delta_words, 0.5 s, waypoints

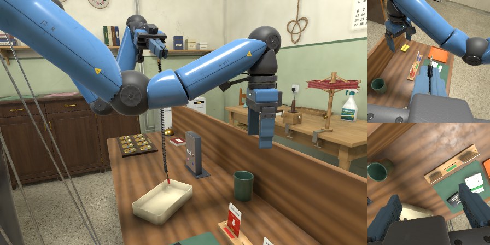R 185 177 534, 0 100 0, -3 0 -100, 94. L -65 -45 702, 45 48 -75, -86 0 -51, 6. Camera 465, -1 24 97, 100 4 0

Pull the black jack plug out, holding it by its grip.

R right 0 L left 100 down 118 near 81 tipaway 8 cw 17 tipleft 3 close 6
